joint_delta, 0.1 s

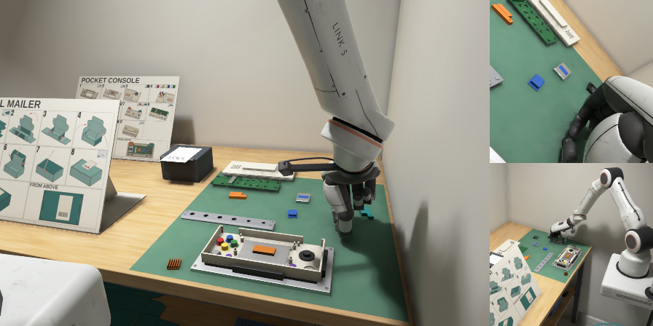R joints 42 47 101 -79 -26 48, 599 -357 806, 4 -14 -99, 100 10 2, 0, tips 25 52 154, 26 80 157, 9 62 103, -14 57 91, -30 56 82. Torso joints 595. Base. Camera -42 -303 1199, 91 21 -36, 21 -98 -4

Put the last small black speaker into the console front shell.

R500497501497500503500t501507497i501493496m500500495r500500496l501501496
